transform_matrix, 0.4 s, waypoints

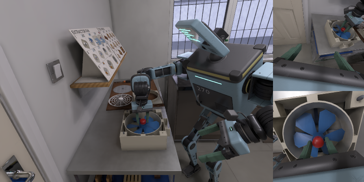R 572 -101 103, -1 0 -100, 90 -43 -1, 44. L 550 258 219, 47 -61 -64, -79 -61 1, 110. Base. Camera 910 456 606, -44 -79 -43, -86 51 -6
right matrix: 0.432 0.902 -0.007 0.572 0.902 -0.432 0.000 -0.101 -0.003 -0.006 -1.000 0.103; gripper: 0.044
left matrix: 0.398 -0.789 0.469 0.550 -0.501 -0.615 -0.609 0.258 0.768 0.008 -0.640 0.219; gripper: 0.110
base: 0.000 0.000 0.000

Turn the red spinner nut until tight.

right matrix: -0.422 0.906 -0.008 0.572 0.907 0.422 0.001 -0.100 0.005 -0.006 -1.000 0.103
left matrix: 0.398 -0.789 0.468 0.550 -0.500 -0.614 -0.611 0.259 0.769 0.009 -0.639 0.219
